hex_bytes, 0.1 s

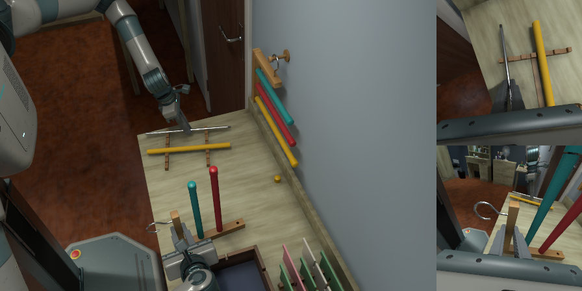R -163 916 521, -32 45 83, 93 0 36, 19. L -174 1005 1005, 31 95 2, 6 0 -100, 9. Base. Camera 1029, -4 74 67, 100 6 0

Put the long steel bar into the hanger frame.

800800800800800800FFF82C84278F7E27D37D9FFF800800800
